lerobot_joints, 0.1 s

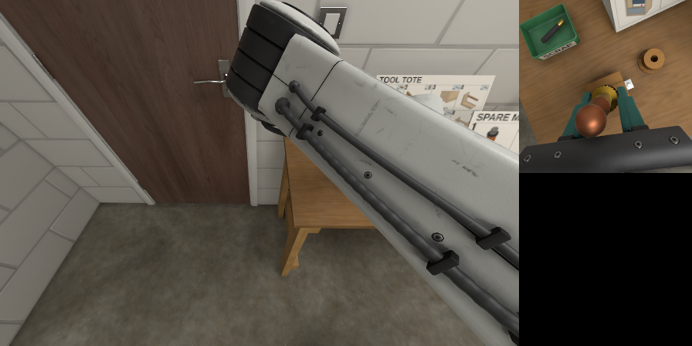R joints -13 98 119 124 128 57 -87, 748 -317 130, 32 -25 -91, -63 -78 0, 35. Torso joints 437. Base. Head -25 50. Camera 512 163 554, 58 -27 -77, -42 -91 0
{"j1.pos": -13.4, "j2.pos": 97.7, "j3.pos": 118.9, "j4.pos": 124.0, "j5.pos": 127.8, "j6.pos": 57.5, "j7.pos": -86.5, "grip.pos": 37, "t1.pos": 437.1, "forward.pos": 0.0, "left.pos": 0.0, "turn_left.pos": 0.0, "pan.pos": -24.6, "tilt.pos": 50.1}

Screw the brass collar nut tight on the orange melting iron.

{"j1.pos": -15.3, "j2.pos": 103.0, "j3.pos": 122.4, "j4.pos": 122.5, "j5.pos": 121.4, "j6.pos": 40.2, "j7.pos": -58.7, "grip.pos": 21, "t1.pos": 435.4, "forward.pos": 0.0, "left.pos": 0.0, "turn_left.pos": 0.0, "pan.pos": -24.7, "tilt.pos": 50.1}
